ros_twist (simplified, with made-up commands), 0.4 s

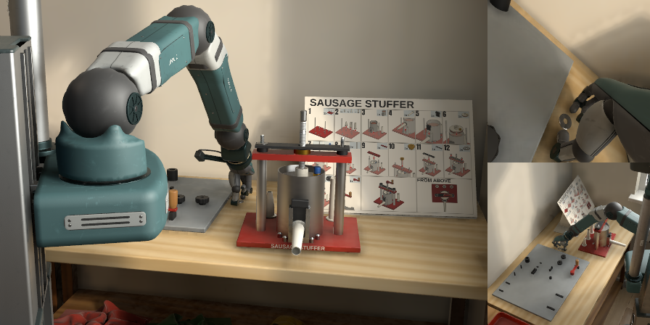R 395 610 846, 0 0 -100, 50 86 0, 21, tips 17 21 106, 17 71 108, 6 43 73. Base. Camera 63 -1047 1391, 19 95 -25, 98 -20 1

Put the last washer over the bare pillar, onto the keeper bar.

twist: {linear: {x: -0.004, y: 0.001, z: -0.005}, angular: {x: 0.00, y: 0.00, z: 0.00}}
gripper: {position: 0.019}
thumb: {thumb_x: 0.000, thumb_y: 0.006, thumb_z: 0.000}
index: {index_x: 0.000, index_y: 0.000, index_z: 0.000}
middle: {middle_x: -0.001, middle_y: 0.000, middle_z: 0.003}
cmd_vel: {linear: {x: 0.000, y: 0.000}, angular: {z: 0.000}}
